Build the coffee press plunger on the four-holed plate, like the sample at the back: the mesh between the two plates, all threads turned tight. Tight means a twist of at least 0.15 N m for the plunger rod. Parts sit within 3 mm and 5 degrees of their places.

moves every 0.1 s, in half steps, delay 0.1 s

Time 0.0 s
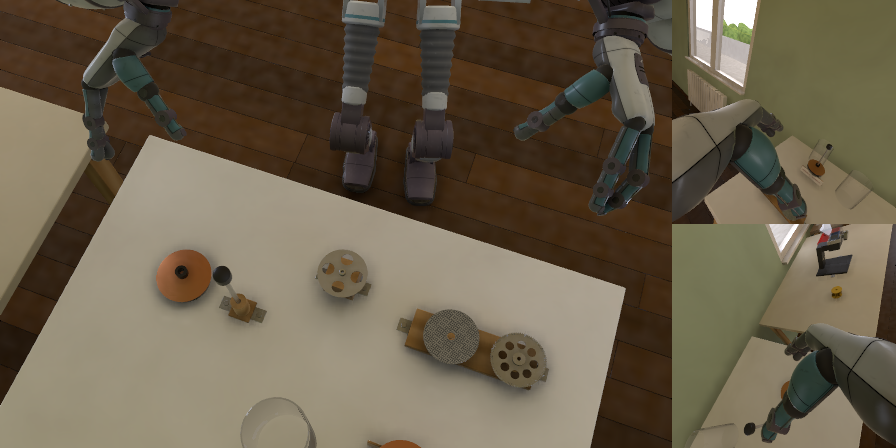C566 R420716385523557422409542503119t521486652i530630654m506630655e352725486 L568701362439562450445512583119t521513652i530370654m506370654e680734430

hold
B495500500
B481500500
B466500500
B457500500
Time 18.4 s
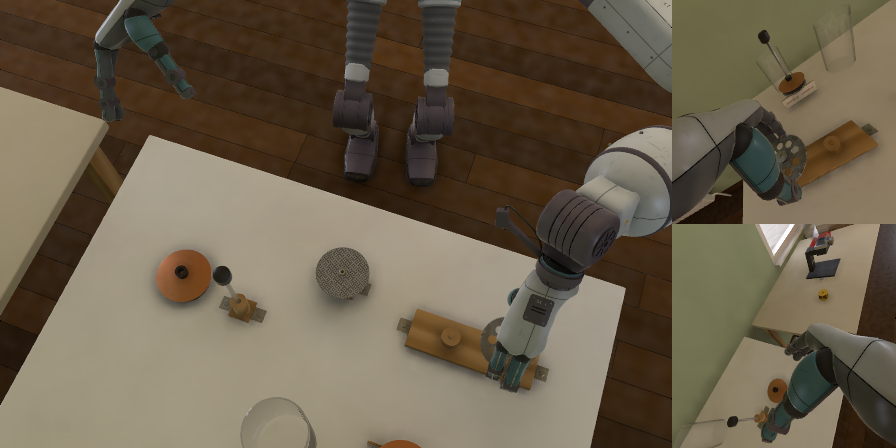C566 R422716403523558422409541503119t521486652i530630654m506630655e354725503 L557774322500600499536501593086t522495653i530388654m506389655e653751417

L404502551e460502470
L404500551e454504467
L401502551e447510466
L401500551501502501500e440508465
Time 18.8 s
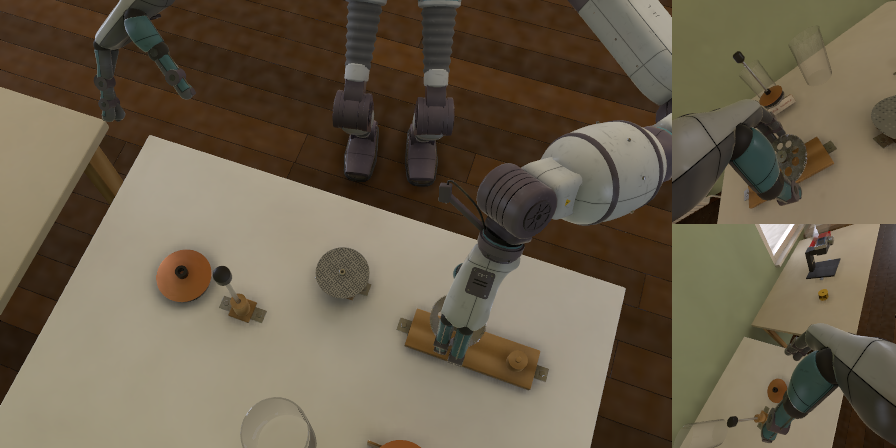C566 R422716403523558422409541503119t521486652i530630654m506630655e354725503 L538774333500600499536501593086t522495653i530388655m506389655e645752410

L402500552e437506465
L402500552e434506466
L402500550e431504466
L405500549
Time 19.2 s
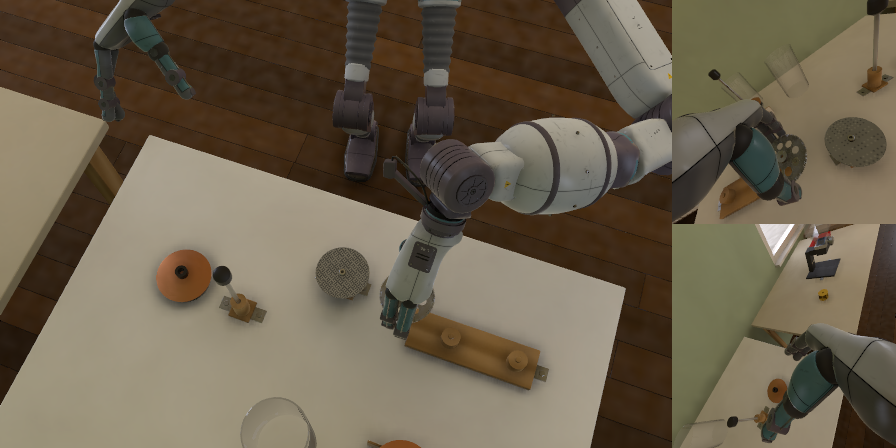C566 R422716403523558422409541504119t521486652i530630654m506630655e354725503 L517774343500600500537501593086t522495653i530388654m506389655e632754403

L409500548
L420504541
L435510534
L459518522
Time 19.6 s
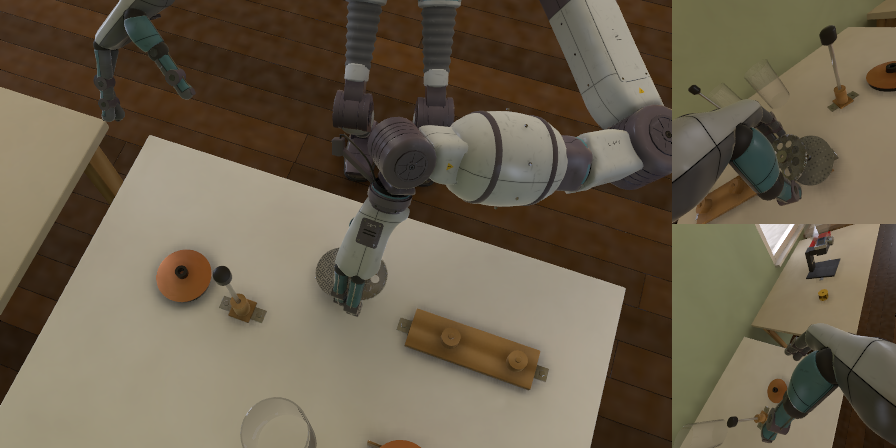C566 R421716403523558422409541504119t521486652i530630654m506630655e354725503 L499774353500600500537500593086t522495653i530388655m506389655e617755397

L478526513e486508498
L493526505
L499520501
hold
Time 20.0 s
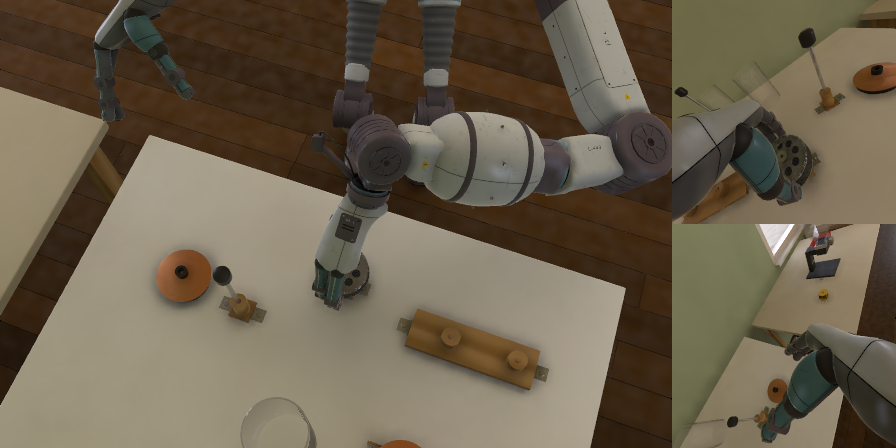C566 R421716403523558422409541503119t521486652i530630654m506630655e354725503 L493779356500600500537500593086t522495653i530388655m506389655e613757396

hold
hold
hold
hold
L500502500498500496500
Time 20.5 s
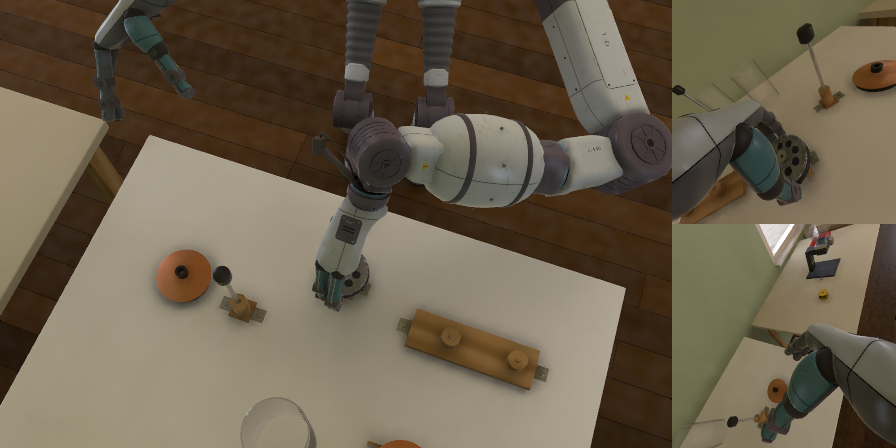C566 R421716403523558422409542503119t521486652i530630654m506630655e354725503 L493780356500600500537500593086t522495653i530388655m506389655e613758397

L500504500495500493500
L499504501497500495500
L499504501
L500506500
